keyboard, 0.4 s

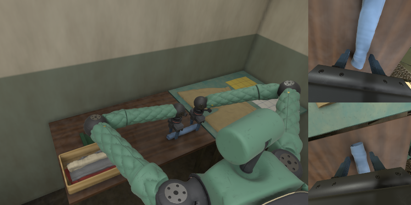R 361 1044 1091, 0 100 0, 49 0 -87, 58. L 207 1044 1003, -1 100 -1, 48 0 -88, 58. Camera 1073, 5 62 79, 100 -7 0

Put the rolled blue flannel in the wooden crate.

R> f11 s1 x3 L> f11
